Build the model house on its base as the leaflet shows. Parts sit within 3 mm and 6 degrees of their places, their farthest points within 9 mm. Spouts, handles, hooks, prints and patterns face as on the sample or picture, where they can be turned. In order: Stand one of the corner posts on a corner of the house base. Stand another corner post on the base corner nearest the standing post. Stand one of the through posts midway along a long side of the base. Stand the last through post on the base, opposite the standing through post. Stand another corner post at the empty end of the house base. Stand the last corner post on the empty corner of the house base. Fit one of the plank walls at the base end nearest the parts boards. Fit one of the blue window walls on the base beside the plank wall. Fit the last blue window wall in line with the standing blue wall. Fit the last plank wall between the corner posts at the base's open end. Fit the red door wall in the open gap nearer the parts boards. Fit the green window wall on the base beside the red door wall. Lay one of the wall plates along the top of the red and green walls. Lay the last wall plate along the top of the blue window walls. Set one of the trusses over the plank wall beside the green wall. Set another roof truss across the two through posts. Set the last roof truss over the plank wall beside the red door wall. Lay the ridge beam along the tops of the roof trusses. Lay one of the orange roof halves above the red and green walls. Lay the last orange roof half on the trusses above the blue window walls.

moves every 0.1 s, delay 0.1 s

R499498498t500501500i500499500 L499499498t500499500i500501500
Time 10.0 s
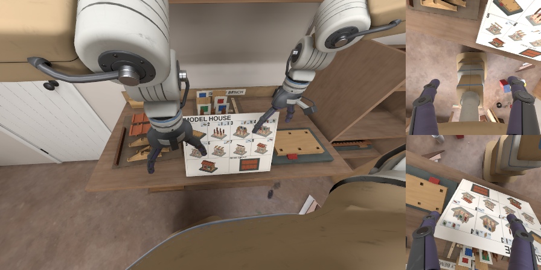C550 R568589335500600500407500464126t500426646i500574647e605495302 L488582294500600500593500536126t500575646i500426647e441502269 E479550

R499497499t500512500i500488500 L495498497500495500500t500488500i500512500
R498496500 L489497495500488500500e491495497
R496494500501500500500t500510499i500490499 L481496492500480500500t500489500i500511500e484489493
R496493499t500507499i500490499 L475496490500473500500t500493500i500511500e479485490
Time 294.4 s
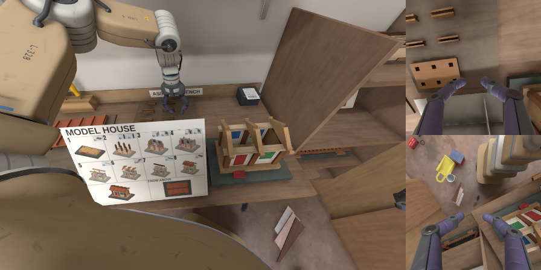C549 R600566261499600499410500543034t500475646i500525647e625494213 L475600367497600501600503500027t500522646i500478647e441512328 E525550

B484522521
B479529528
B474536535
B470541541
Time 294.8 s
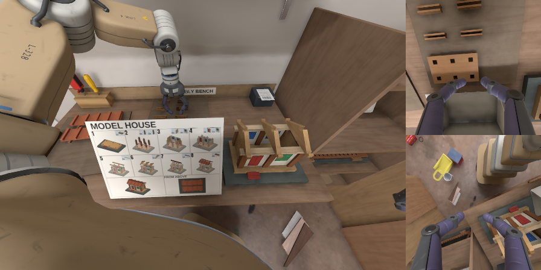C549 R599566260499600499410500543034t500475646i500525647e627493212 L474600367497600501600503500027t500522646i500478647e443512329 E525550

B466545545
B465547546
B465547545
B466546545
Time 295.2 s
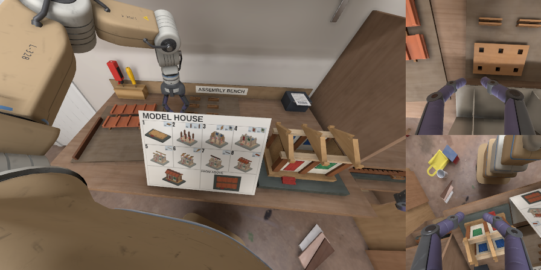C550 R600566260499600499410500543034t500475646i500525647e628494211 L475600367497600501600503500027t500522646i500478647e446512329 E525550

B470541541
B474536535
B479529528
B485521521
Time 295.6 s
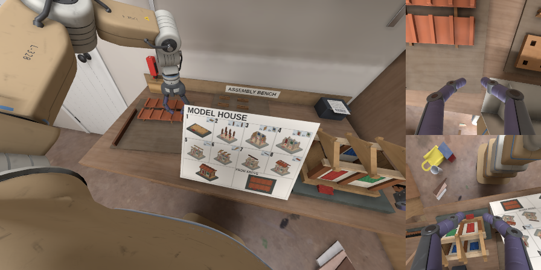C549 R601565261500600499410500543034t500475646i500525647e628494212 L475600367498600501600502500027t500522646i500478647e445512329 E525550

B492512512
hold
hold
hold
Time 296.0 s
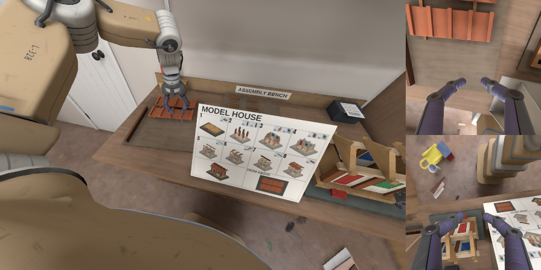C549 R601566261500600499410500543034t500475646i500525647e626494213 L476600367498600501600502500027t500522646i500478647e442512328 E525550

L498498498
hold
hold
hold
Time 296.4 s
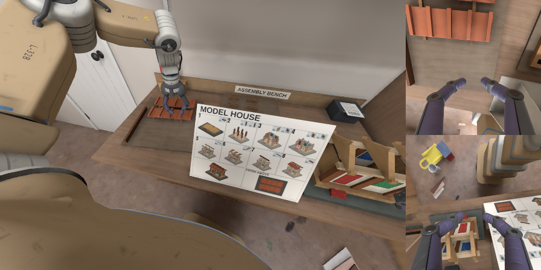C549 R600566260500600499410500543034t500475646i500525647e625494213 L475600367497600501600503500027t500522646i500478647e441512328 E525550

hold
L487503499500501500500t500499500
L472508499
L458513499500502499500e465512501
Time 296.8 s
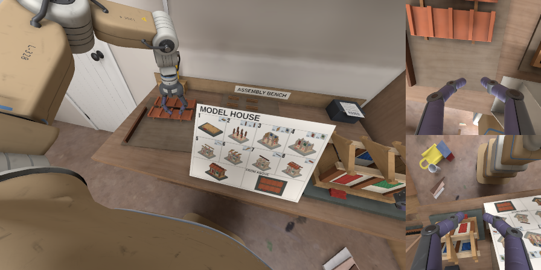C549 R600566261499600499410500543034t500475646i500525647e625494213 L471601367497600501600503499026t500522646i500479647e439512328 E525550

L449517500500503499500e459515499
L444518501500504499500e459520498
L445517502500504500500
L444516502500503500500
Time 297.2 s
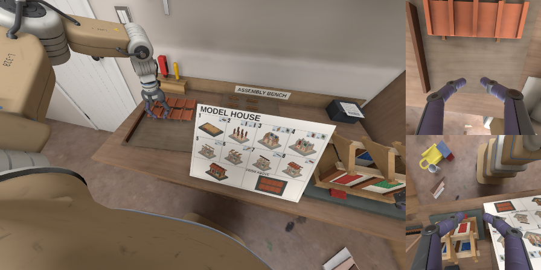C549 R600566261499600499410500543034t500475646i500525647e626494213 L451609368499600500600501494026t500521646i500478647e422518327 E525550

L445515503500503500500e470517492
L445513504500503499500
L446511505500503499500
L451509505500503500500e487512495
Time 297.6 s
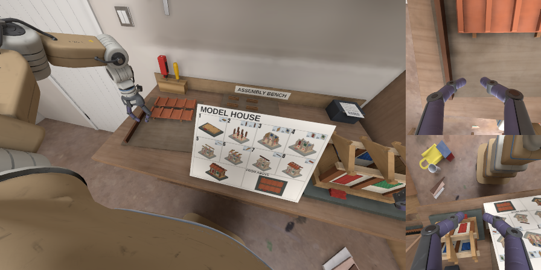C549 R600566261499600499410500543034t500475646i500525647e626494213 L427616370500600500599500490026t500521646i500478647e408525324 E525550

L460507504e493512498
L476508502
L490510501
L497507499
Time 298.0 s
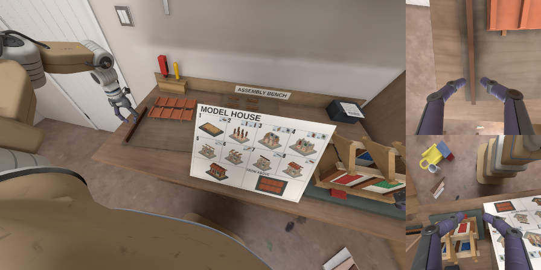C549 R600566261500600499410500543034t500475646i500525647e626494213 L413620372501600500599499488026t500521646i500478647e404529322 E525550

L500501499
hold
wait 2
L501498498500501500500
L502498498
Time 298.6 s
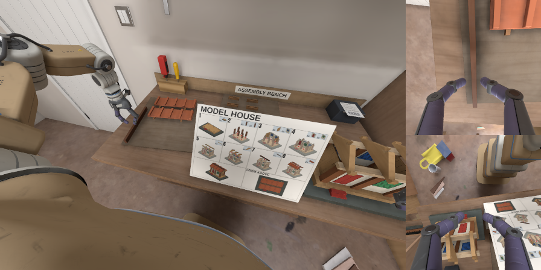C549 R600566261500600499410500543034t500475646i500525647e626494213 L412621372500600500599500488026t500521646i500479647e404530322 E525550

L503497498
hold
L501498498
hold
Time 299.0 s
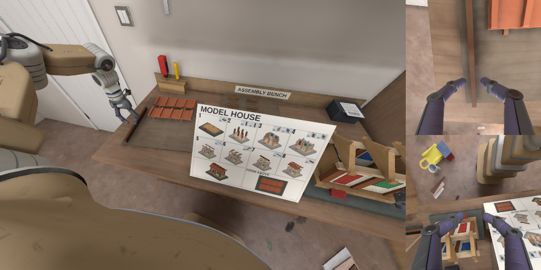C549 R600566261500600499410500543034t500475646i500525647e626494213 L413621372500600500599500487026t500521646i500479647e404530322 E525550

hold
L499505498
L498513496
L499517496501500500500
L500516498
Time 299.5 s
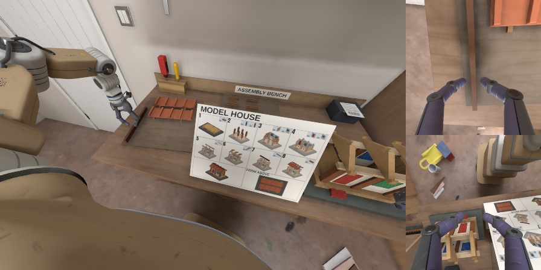C549 R600566261500600499410500543034t500475646i500525647e626494213 L412625371500600500599500487026t500521646i500479647e404531322 E525550

L500510499
hold
hold
Lt500498500i500503500
Lt500496500i500506500
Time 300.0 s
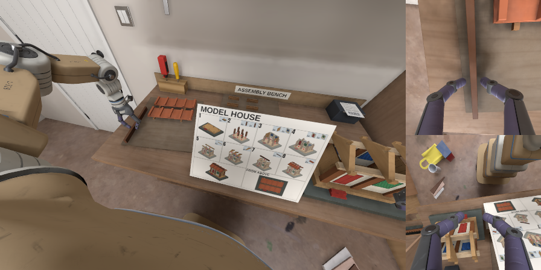C549 R600566261500600499410500543034t500475646i500525647e626494213 L412629371500600500599500487026t500521646i500479647e404534322 E525550

Lt500496500
Lt500496500i500506500
Lt500496500i500506499
Lt500496500i500506499
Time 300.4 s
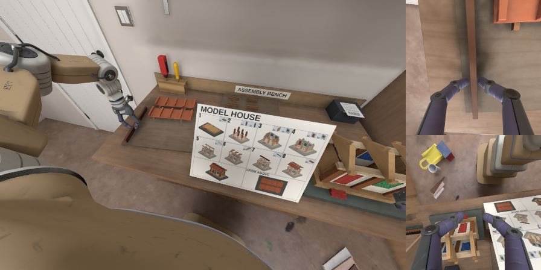C549 R600566261500600499410500543034t500475646i500525647e626494213 L412629371500600500599500487014t500516646i500485647e404534322 E525550

Lt500496500i500505500
Lt500499500i500502500
Lt500489495i500517492
Lt500479489i500531481
Lt500473484i500538474
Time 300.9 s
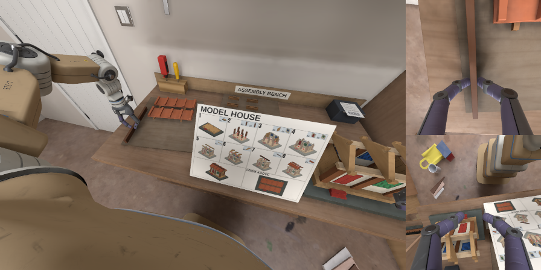C549 R600566261500600499410500543034t500475646i500525647e626494213 L412629371500600500599500487008t500513646i500489647e404534322 E525550

L501491498t500474485i500536475
L501481498i500537475
L507471498500501500500
L517465498500504500500
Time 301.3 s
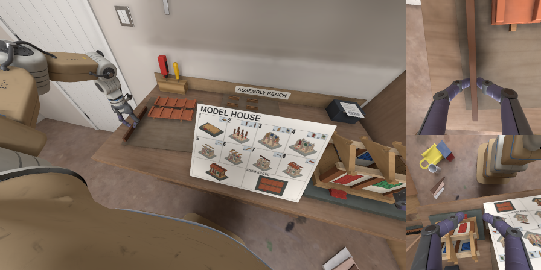C549 R600566261500600499410500543034t500475646i500525647e626494213 L412626371500600500599500487005t500512645i500490646e403532322 E525550

L531466499500507500500
L544471500500509501500
L552476500500511501500
L554480500500511500500
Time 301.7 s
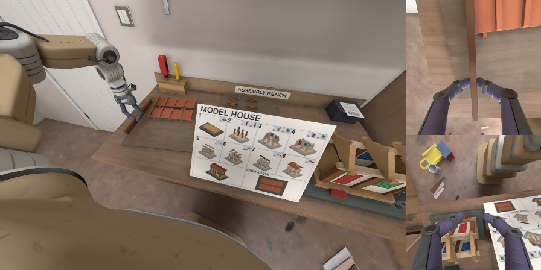C549 R600566261500600499410500543034t500475646i500525647e626494213 L424613371500600501598500478005t500512645i500490646e407525323 E525550

L555480501501510499500
L554479503501510499500
L552476504500510499500
L548475505500510500500e545484506
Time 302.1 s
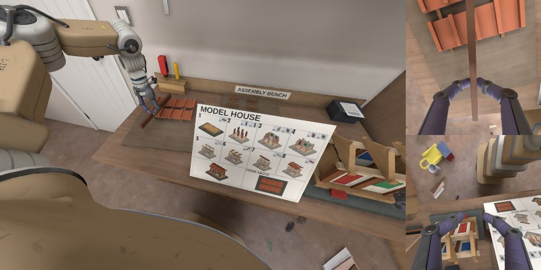C549 R600566261500600499410500543034t500475646i500525647e626494213 L447605372500600502593500463005t500512645i500490646e419520327 E525550

L540477505500509500500e542482502
L528482504501506499500e531486500
L516489502501503499500e520495501
hold
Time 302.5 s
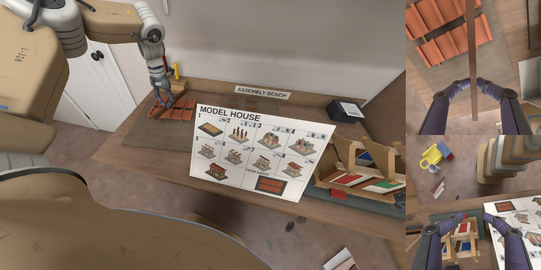C549 R600566261500600499410500543034t500475646i500525647e625494213 L463597375501600502588500452005t500512645i500490646e434514328 E525550

hold
hold
L499498498
hold
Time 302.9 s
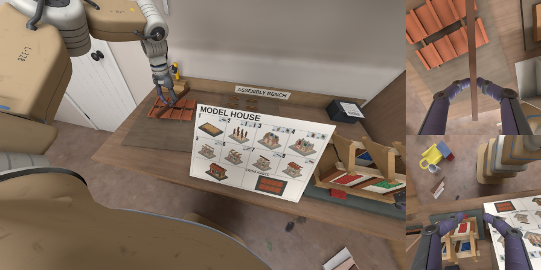C549 R600566260500600499410500543034t500475646i500525647e626494213 L465596375501600502587500451005t500512645i500490646e436513329 E525550

B500500499
B502499493
B504498483
B507496472
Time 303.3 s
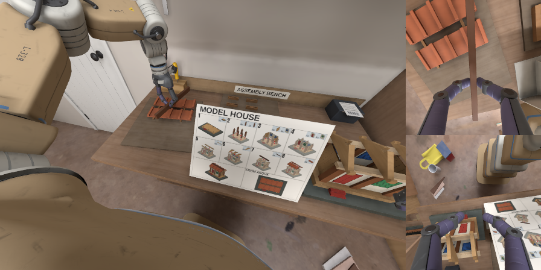C549 R600566261500600499410500543034t500475646i500525647e626494213 L465596375501600502587500451005t500512645i500490646e436513329 E525550

B510494462
B512492451
B514491443
B516490434
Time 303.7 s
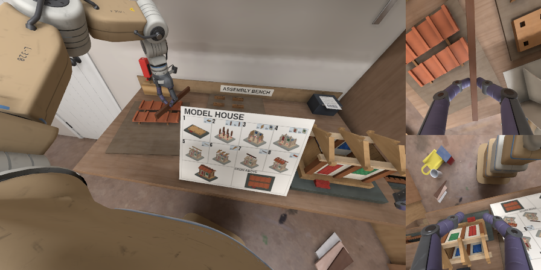C550 R600566261500600499410500543034t500475646i500525647e626494213 L465596375501600502587500451005t500512645i500490646e436513328 E525550

B518489428
B519488422
B519488419
B519487417
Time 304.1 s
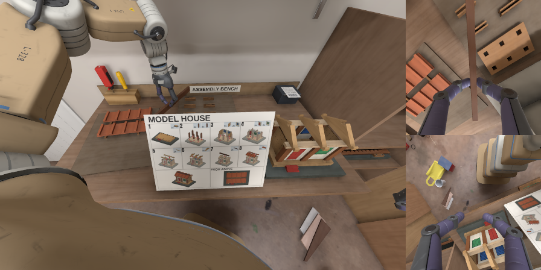C550 R600566261500600499410500543034t500475646i500525647e626494213 L465596375501600502587500451005t500512645i500490646e436513328 E525550

B519487420
B520487420
B519488422
B518489428
